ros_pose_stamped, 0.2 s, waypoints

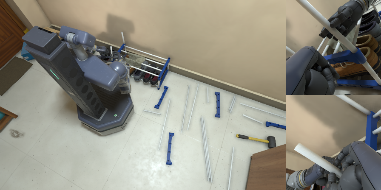R 462 200 316, -21 97 14, 96 23 -15, 2, tips 18 34 106, 18 57 108, 6 45 62, -10 43 56, -22 42 51. L 476 270 241, 18 -28 -94, -51 79 -33, 0, tips 21 -44 80, 18 -48 125, 7 -43 74, -10 -40 66, -22 -38 60. Base. Camera -406 -697 1586, 40 26 -88, 46 -89 -5
right_pose: {position: {x: 0.4623, y: 0.1999, z: 0.3157}, orientation: {x: -0.449, y: -0.477, z: -0.427, w: 0.624}}
right_gripper: {position: 0.0024}
right_thumb: {thumb_x: 0.0177, thumb_y: 0.0336, thumb_z: 0.1063}
right_index: {index_x: 0.0185, index_y: 0.0571, index_z: 0.1076}
right_middle: {middle_x: 0.0062, middle_y: 0.0451, middle_z: 0.0624}
right_ring: {ring_x: -0.0100, ring_y: 0.0431, ring_z: 0.0557}
right_little: {little_x: -0.0220, little_y: 0.0420, little_z: 0.0506}
left_pose: {position: {x: 0.4762, y: 0.2698, z: 0.2405}, orientation: {x: -0.277, y: 0.946, z: -0.162, w: 0.045}}
left_gripper: {position: 0.0000}
left_thumb: {thumb_x: 0.0211, thumb_y: -0.0439, thumb_z: 0.0803}
left_index: {index_x: 0.0175, index_y: -0.0481, index_z: 0.1247}
left_middle: {middle_x: 0.0066, middle_y: -0.0433, middle_z: 0.0743}
left_ring: {ring_x: -0.0102, ring_y: -0.0401, ring_z: 0.0664}
left_little: {little_x: -0.0225, little_y: -0.0385, little_z: 0.0600}
base: {forward: 0.0000, left: 0.0000, turn_left: 0.000}

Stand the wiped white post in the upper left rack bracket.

right_pose: {position: {x: 0.4488, y: 0.2037, z: 0.3170}, orientation: {x: -0.425, y: -0.526, z: -0.451, w: 0.582}}
right_gripper: {position: 0.0000}
right_thumb: {thumb_x: 0.0201, thumb_y: 0.0531, thumb_z: 0.0945}
right_index: {index_x: 0.0226, index_y: 0.0388, index_z: 0.0966}
right_middle: {middle_x: 0.0062, middle_y: 0.0446, middle_z: 0.0631}
right_ring: {ring_x: -0.0103, ring_y: 0.0425, ring_z: 0.0559}
right_little: {little_x: -0.0216, little_y: 0.0420, little_z: 0.0505}
left_thumb: {thumb_x: 0.0219, thumb_y: -0.0440, thumb_z: 0.0805}
left_index: {index_x: 0.0169, index_y: -0.0481, index_z: 0.1244}
left_middle: {middle_x: 0.0066, middle_y: -0.0430, middle_z: 0.0745}
left_ring: {ring_x: -0.0102, ring_y: -0.0401, ring_z: 0.0663}
left_little: {little_x: -0.0227, little_y: -0.0386, little_z: 0.0607}
base: {forward: 0.0001, left: 0.0000, turn_left: 0.000}
